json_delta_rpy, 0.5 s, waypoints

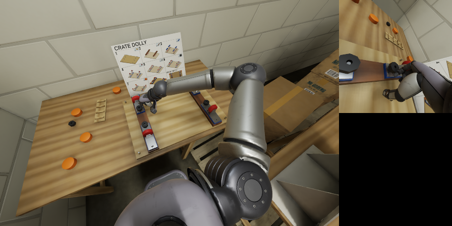R 504 -55 71, 0 0 -100, 72 70 0, 26, tips 12 12 104, 11 66 105, 5 37 62, -9 34 55. Base. Head -23 57. Camera 117 -31 593, 50 -21 -84, -39 -92 0

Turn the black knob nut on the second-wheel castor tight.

{"arm": {"position": {"x": -12.0, "y": 35.8, "z": -0.4}, "rotation": {"roll": 0.0, "pitch": 0.2, "yaw": 0.6}, "grip": 0.31, "thumb": {"thumb_x": 0.1, "thumb_y": 0.0, "thumb_z": 0.1}, "index": {"index_x": 2.3, "index_y": -1.5, "index_z": 0.5}, "middle": {"middle_x": 0.0, "middle_y": 0.0, "middle_z": 0.1}, "ring": {"ring_x": 0.0, "ring_y": 0.0, "ring_z": 0.1}}, "base": {"forward": -0.3, "left": 0.0, "turn_left": 0.0}}
